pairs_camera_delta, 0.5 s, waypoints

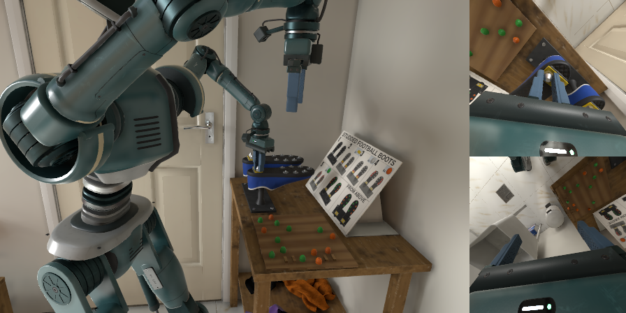R 127 -115 653, -2 95 32, 28 -30 91, 110. L 91 41 1184, -2 95 32, -59 -26 76, 17. Base. Camera 583, 2 -95 -32

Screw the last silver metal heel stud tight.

R: position x=-1 y=-1 z=+0 | L: position x=-1 y=+0 z=+0 rotation rx=-1.2 ry=+53.7 rz=+17.8 grip=-17 | base forward=+0 left=+0 turn_left=-0.1
